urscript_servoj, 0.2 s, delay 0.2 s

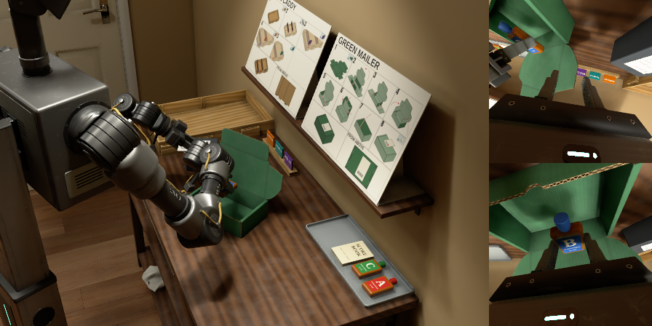R joints 27 10 -36 98 -64 -81 93, 544 -82 879, 52 7 -85, -14 99 -1, 49. L joints 22 14 -21 105 -57 -51 59, 565 69 947, 58 -51 -64, 59 80 -11, 45. Torso joints 841. Base. Camera -452 -1229 1969, 57 61 -55, 72 -69 0
servoj([0.4714, 0.1707, -0.6206, 1.7071, -1.1184, -1.4089, 1.6312]) # right
rq_move(141) # right
servoj([0.3758, 0.2436, -0.3730, 1.8395, -1.0017, -0.8865, 1.0232]) # left
rq_move(152) # left
set_torso([0.841])
set_base([0.000, 0.000, 0.0000])

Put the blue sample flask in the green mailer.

servoj([0.6191, 0.2677, -1.1012, 1.5513, -0.6340, -1.1974, 1.5984]) # right
rq_move(164) # right
servoj([0.3745, 0.2447, -0.3720, 1.8423, -1.0033, -0.8856, 1.0251]) # left
set_base([0.000, 0.000, -0.0003])
